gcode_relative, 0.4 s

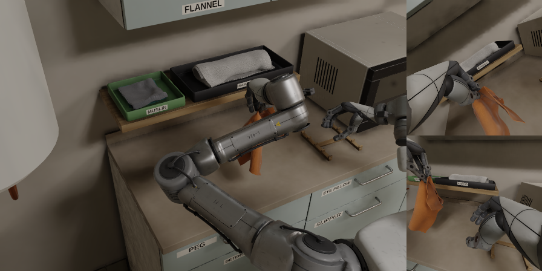R 617 -94 201, 10 58 -80, 95 17 25, 41, tips 14 22 134, 25 79 136, 6 80 135, -12 80 132. L 662 140 297, 32 -3 -95, -94 -16 -31, 0, tips 18 -45 133, 27 -56 136, 9 -54 136, -11 -51 132. Base. Camera -330 543 996, 78 -18 -61, -23 -97 -1

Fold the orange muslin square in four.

T1 G91 G1 X-12.6 Y22.7 Z13.4 A6.1 B1.7 C-11.2 S40.7
T1 M100 (index) 0.0 -0.9 0.0
T1 M100 (ring) 0.0 -1.1 0.0
